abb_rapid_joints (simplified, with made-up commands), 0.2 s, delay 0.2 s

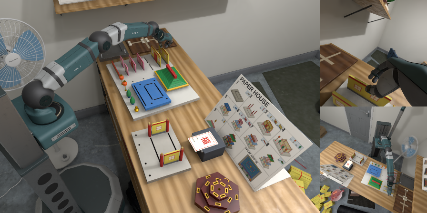R joints -1 69 38 30 32, 884 44 128, 17 32 -93, 91 -41 2, 16, tips 15 31 124, 24 62 125, 6 62 125. Torso joints 611. Base. Camera -138 -802 928, 53 45 -72, 66 -75 1
MoveAbsJ [-0.9,68.8,38.4,29.8,32.2], v10, fine, tool0;
g_MoveTo 16.4;
Set_thumb [15.0,31.0,124.4];
Set_index [23.8,62.3,125.4];
Set_middle [6.4,62.4,125.3];
Set_torso [611.1];
Set_base [0.0,0.0,0.0];

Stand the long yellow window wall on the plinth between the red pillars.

MoveAbsJ [-0.9,69.9,39.8,27.1,32.2], v150, fine, tool0;
Set_thumb [14.6,30.3,124.4];
Set_middle [6.4,61.9,125.3];
